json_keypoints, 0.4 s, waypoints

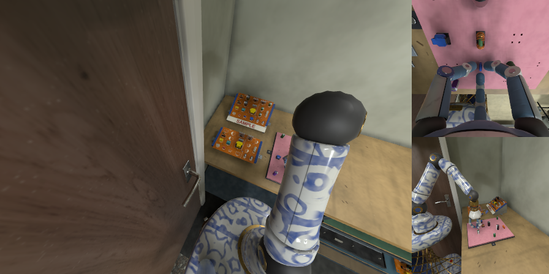R 438 -65 20, -1 0 -100, -50 -87 0, 17, tips 0 -17 146, 14 8 146, -14 8 146. Base. Camera 6 183 678, 53 25 -81, 43 -90 0
{"arm": {"points": [439.5, -65.3, 140.1, 447.1, -48.8, 20.0, 428.7, -80.7, 20.1], "thumb": [0.0, -16.6, 146.5], "index": [14.0, 7.7, 146.4], "middle": [-14.4, 8.1, 146.4]}, "base": [0.0, 0.0, 0.000]}

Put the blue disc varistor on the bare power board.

{"arm": {"points": [439.4, -65.3, 138.5, 446.0, -50.9, 18.5, 430.0, -78.5, 18.6], "thumb": [0.0, -13.2, 146.5], "index": [11.0, 6.2, 146.4], "middle": [-11.5, 6.6, 146.4]}}
